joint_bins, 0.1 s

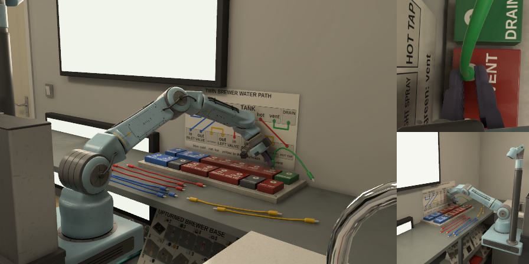R joints -2 62 -33 57 -26 58 59, 745 -252 76, 12 -62 -77, -98 -18 0, 12. Torso joints 539. Base. Camera -575 -856 474, 79 58 -19, 59 -81 2

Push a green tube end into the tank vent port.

128 129 128 128 128 127 129 1 128 128 128 128
